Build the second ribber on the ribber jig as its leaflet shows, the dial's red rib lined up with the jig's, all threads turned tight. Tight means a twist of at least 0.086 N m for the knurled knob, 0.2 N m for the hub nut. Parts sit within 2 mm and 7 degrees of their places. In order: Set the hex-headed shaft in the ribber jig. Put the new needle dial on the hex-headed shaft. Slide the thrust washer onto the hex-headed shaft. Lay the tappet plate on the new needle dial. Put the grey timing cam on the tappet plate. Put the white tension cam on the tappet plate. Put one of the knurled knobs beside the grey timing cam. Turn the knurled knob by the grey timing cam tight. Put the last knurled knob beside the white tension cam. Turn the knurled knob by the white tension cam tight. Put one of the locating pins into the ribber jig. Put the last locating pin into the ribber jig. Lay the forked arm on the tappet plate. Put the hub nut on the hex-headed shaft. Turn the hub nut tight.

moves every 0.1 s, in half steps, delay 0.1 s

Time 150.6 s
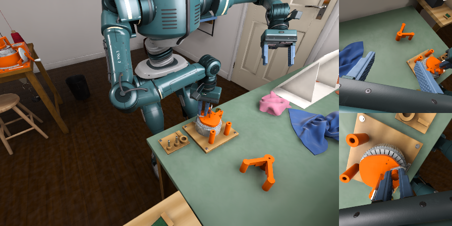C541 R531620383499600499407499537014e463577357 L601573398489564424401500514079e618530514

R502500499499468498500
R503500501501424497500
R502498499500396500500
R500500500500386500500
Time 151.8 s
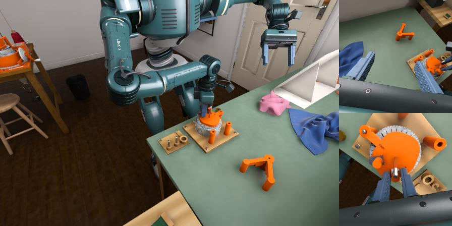C541 R532620383500600498503498400021e467560347 L601573398489564424401500514079e618530514

R500500500502386499500
R500500500502386499500
R500500500500386500500
R498500501500386500500
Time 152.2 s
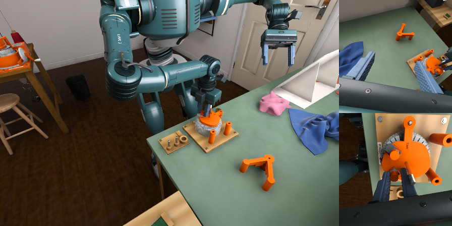C541 R532620383500600499570499429021e469554344 L601573398489564424401500514079e618530514

R502500508502384499500
R503500512500384500500
R501500502498386501500
R500500500500386500500
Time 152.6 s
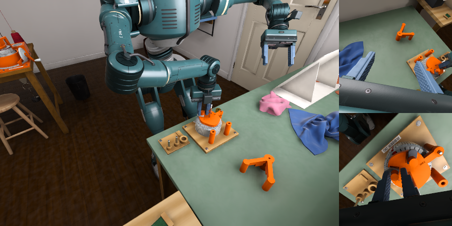C541 R532620383500600499599500517021e471548343 L601573398489564424401500514079e618530514

R499500498500386500500
R500500500500386500487
R500500500500414500500
R500500500500462500500
